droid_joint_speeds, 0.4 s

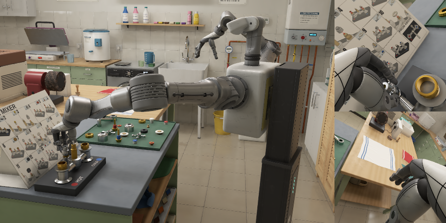R joints 27 99 15 110 -83 92 -150, 445 -401 1238, 0 0 -100, 100 0 0, 104, tips 9 -10 133, 25 112 135, 7 113 135, -11 113 131. L joints 47 98 -65 108 78 -32 29, 599 542 946, 2 -3 -100, -99 10 -2, 20, tips 15 -32 134, 26 -65 134, 6 -71 134, -11 -44 65. Torso joints 692. Base. Camera -352 1361 1464, 49 -82 -28, -85 -52 2

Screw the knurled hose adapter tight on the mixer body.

[0.01, 0.01, -0.01, 0.00, 0.00, -0.01, 0.00, 0.00, 0.000, 0.000, 0.000, 0.000, 0.000, 0.000, 0.000, 0.000, 0.000, 0.000, 0.000, 0.000, 0.03, -0.27, 0.39, -0.76, 1.77, -0.77, -2.76, 0.95, -0.002, 0.000, 0.000, 0.000, 0.000, 0.000, 0.000, 0.000, 0.000, 0.000, -0.002, -0.007, 0.000, 0.000, 0.000, 0.000]
